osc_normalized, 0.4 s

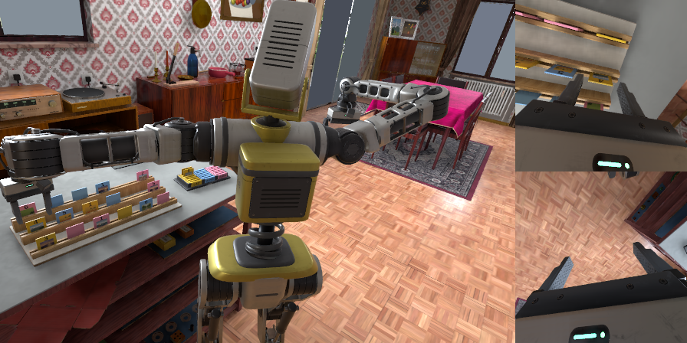R 350 -356 270, 0 0 -100, 0 100 0, 110. L 142 632 94, 0 0 -100, -60 80 0, 62. Base. Camera -728 207 684, 87 -21 -44, -19 -98 10

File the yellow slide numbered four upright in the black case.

[0.000, 0.000, 0.000, 0.000, 0.000, 0.000, -1.00, 0.002, 0.008, -0.144, 0.002, 0.006, 0.007, -0.13, 0.000, 0.000, 0.000]
